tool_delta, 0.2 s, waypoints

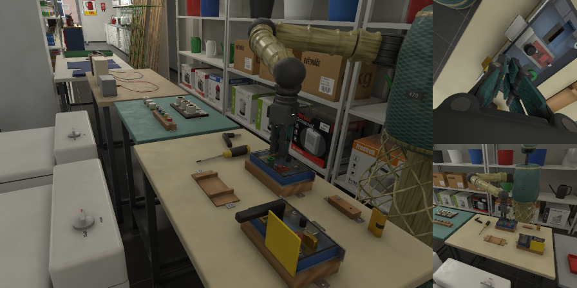R 203 373 831, -1 100 2, -64 1 -77, 7. Camera 452, 1 40 92, 100 -2 0

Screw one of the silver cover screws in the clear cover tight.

R501493500501500550493
